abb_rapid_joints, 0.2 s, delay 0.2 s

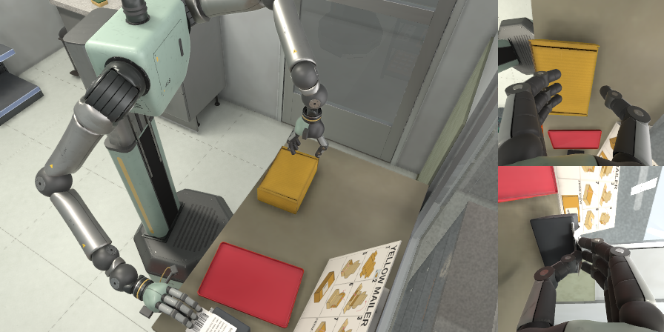R joints -44 22 34 99 -3 23 36, 385 -604 925, 98 -20 -3, 2 -1 100, 0, tips 0 -6 144, 23 5 145, 0 7 146, -23 5 147. L joints 110 1 -125 79 -59 26 -21, 575 -2 998, 0 0 -100, 98 -17 0, 60, tips 0 40 145, 23 -39 146, 0 -38 147, -23 -39 147. Torso joints 800. Base. Camera 645 -867 1934, -20 61 -77, 96 28 -3
T_ROB_R: MoveAbsJ [-43.6,21.8,34.0,99.0,-3.1,23.5,36.3], vmax, fine, tool0;
T_ROB_R: g_MoveTo 0.0;
T_ROB_R: Set_thumb [0.0,-5.9,144.3];
T_ROB_R: Set_index [23.0,5.5,144.9];
T_ROB_R: Set_middle [0.0,7.4,146.3];
T_ROB_R: Set_ring [-23.0,4.6,146.7];
T_ROB_L: MoveAbsJ [110.0,0.7,-125.0,78.7,-59.0,26.1,-20.9], vmax, fine, tool0;
T_ROB_L: g_MoveTo 60.2;
T_ROB_L: Set_thumb [0.0,39.7,145.2];
T_ROB_L: Set_index [23.0,-38.5,146.5];
T_ROB_L: Set_middle [0.0,-38.1,146.6];
T_ROB_L: Set_ring [-23.0,-38.6,146.7];
Set_torso [800.1];
Set_base [0.0,0.0,0.0];

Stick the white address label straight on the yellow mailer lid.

T_ROB_R: MoveAbsJ [-47.2,21.7,37.5,104.8,-4.1,20.9,38.8], vmax, fine, tool0;
T_ROB_R: g_MoveTo 0.4;
T_ROB_R: Set_thumb [0.0,-0.4,141.1];
T_ROB_R: Set_index [23.0,4.2,144.3];
T_ROB_R: Set_middle [0.0,1.9,143.4];
T_ROB_R: Set_ring [-23.0,0.7,145.1];
T_ROB_L: g_MoveTo 59.8;
T_ROB_L: Set_thumb [0.0,39.8,145.1];
T_ROB_L: Set_index [23.0,-38.4,146.0];
T_ROB_L: Set_middle [0.0,-37.9,146.6];
T_ROB_L: Set_ring [-23.0,-38.7,146.2];
